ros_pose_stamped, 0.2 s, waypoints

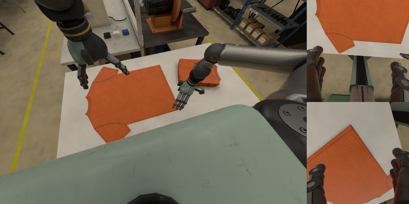R 370 -266 163, -2 26 -96, -86 49 15, 126, tips 0 -75 145, 23 74 147, 0 74 147, -23 74 147. L 404 75 448, 0 0 -100, 0 -100 0, 126, tips 0 76 145, 23 -74 147, 0 -74 147, -23 -74 147. Base. Camera 114 -20 740, 42 -13 -90, -29 -96 0
right_pose: {position: {x: 0.3702, y: -0.2664, z: 0.1632}, orientation: {x: -0.492, y: 0.860, z: 0.120, w: 0.058}}
right_gripper: {position: 0.1261}
right_thumb: {thumb_x: 0.0000, thumb_y: -0.0753, thumb_z: 0.1451}
right_index: {index_x: 0.0230, index_y: 0.0737, index_z: 0.1467}
right_middle: {middle_x: 0.0000, middle_y: 0.0737, middle_z: 0.1467}
right_ring: {ring_x: -0.0230, ring_y: 0.0736, ring_z: 0.1467}
left_pose: {position: {x: 0.4045, y: 0.0746, z: 0.4483}, orientation: {x: -1.000, y: 0.000, z: 0.001, w: 0.001}}
left_gripper: {position: 0.1261}
left_thumb: {thumb_x: 0.0000, thumb_y: 0.0757, thumb_z: 0.1449}
left_index: {index_x: 0.0230, index_y: -0.0741, index_z: 0.1465}
left_middle: {middle_x: 0.0000, middle_y: -0.0741, middle_z: 0.1465}
left_ring: {ring_x: -0.0230, ring_y: -0.0741, ring_z: 0.1465}
base: {forward: 0.0000, left: 0.0000, turn_left: 0.000}

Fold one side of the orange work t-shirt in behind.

right_pose: {position: {x: 0.3698, y: -0.2591, z: 0.1541}, orientation: {x: -0.565, y: 0.819, z: 0.089, w: 0.047}}
right_index: {index_x: 0.0230, index_y: 0.0736, index_z: 0.1468}
right_middle: {middle_x: 0.0000, middle_y: 0.0736, middle_z: 0.1468}
left_pose: {position: {x: 0.4044, y: 0.0745, z: 0.4480}, orientation: {x: -1.000, y: 0.000, z: 0.001, w: 0.001}}
